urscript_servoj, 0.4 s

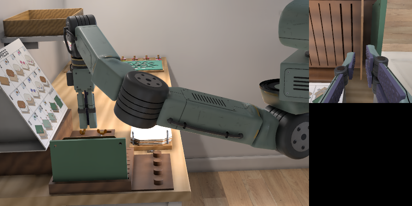R joints -50 106 74 87 73 106 110, 749 33 182, 0 -1 -100, -47 88 -1, 18. Torso joints 592. Base. Camera -13 1129 587, 44 -86 -27, -89 -45 -3
servoj([-0.8726, 1.8585, 1.2877, 1.5256, 1.2753, 1.8476, 1.9193])
rq_move(217)
set_torso([0.592])
set_base([0.000, 0.000, 0.0000])

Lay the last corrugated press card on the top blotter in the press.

servoj([-0.8752, 1.8492, 1.3002, 1.5375, 1.2880, 1.8420, 1.9212])
